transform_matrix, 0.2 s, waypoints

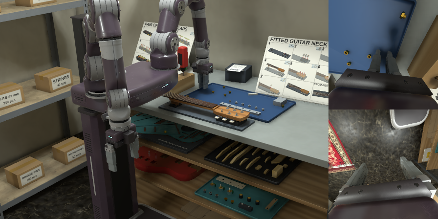R 300 -337 87, 0 0 -100, 0 100 0, 94. L 46 503 47, 2 1 -100, -100 4 -1, 19. Base. Camera 1188 -1164 767, -60 70 -39, 77 63 -5
right matrix: -1.000 0.000 -0.001 0.300 0.000 1.000 0.001 -0.337 0.001 0.001 -1.000 0.087; gripper: 0.094
left matrix: -0.044 -0.999 0.015 0.046 -0.999 0.044 0.009 0.503 -0.010 -0.015 -1.000 0.047; gripper: 0.019
base: 0.000 0.000 0.000

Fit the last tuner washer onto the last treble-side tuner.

right matrix: -1.000 0.000 -0.001 0.300 0.000 1.000 0.000 -0.337 0.001 0.000 -1.000 0.087
left matrix: -0.043 -0.999 0.002 0.010 -0.999 0.043 0.009 0.508 -0.010 -0.002 -1.000 0.045
